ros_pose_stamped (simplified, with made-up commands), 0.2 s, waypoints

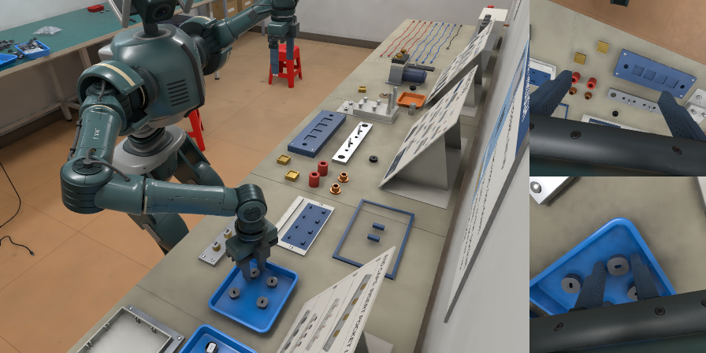R 469 -341 20, -1 0 -100, 46 89 -1, 32. L 344 172 322, 0 0 -100, 0 100 0, 110. Base. Camera 740 -846 725, -33 73 -60, 92 40 -3
right_pose: {position: {x: 0.4689, y: -0.3411, z: 0.0202}, orientation: {x: -0.238, y: -0.971, z: 0.004, w: 0.005}}
right_gripper: {position: 0.0320}
left_pose: {position: {x: 0.3445, y: 0.1720, z: 0.3216}, orientation: {x: -0.001, y: 1.000, z: -0.001, w: 0.000}}
left_gripper: {position: 0.1100}
base: {forward: 0.0000, left: 0.0000, turn_left: 0.000}

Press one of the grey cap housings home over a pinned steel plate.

right_pose: {position: {x: 0.4692, y: -0.3411, z: 0.0199}, orientation: {x: -0.234, y: -0.972, z: -0.001, w: 0.003}}
left_pose: {position: {x: 0.3444, y: 0.1714, z: 0.3214}, orientation: {x: -0.001, y: 1.000, z: -0.001, w: 0.000}}
base: {forward: 0.0005, left: -0.0005, turn_left: 0.000}
